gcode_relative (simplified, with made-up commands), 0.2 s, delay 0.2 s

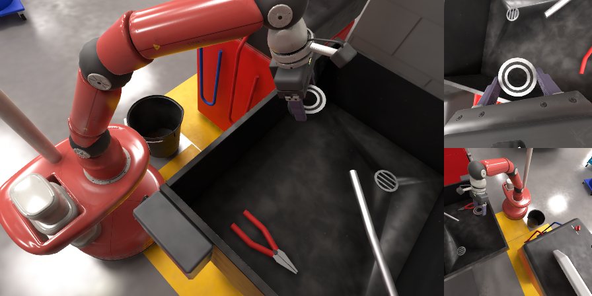R 391 -465 932, 31 -36 -88, -90 -40 -15, 72. Camera -9 -565 1331, 41 30 -86, 68 -73 7

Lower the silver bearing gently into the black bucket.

G91 G1 X11.0 Y46.3 Z1.9 A0.4 B4.1 C2.5 S61.6
